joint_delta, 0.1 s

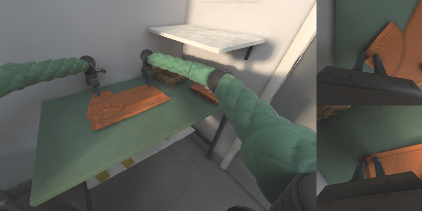R joints 82 32 -80 63 -99 91 -75, 1005 -278 14, 0 0 -100, -96 -26 1, 27. L joints 95 18 -108 60 -78 78 -35, 1006 89 14, 0 1 -100, -96 -26 0, 26. Torso joints 519. Base. Head -21 38. Camera 146 -32 510, 73 -28 -62, -35 -94 0

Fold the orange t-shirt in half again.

R498503500504500499502495 L499502499506499498504496 B500500500
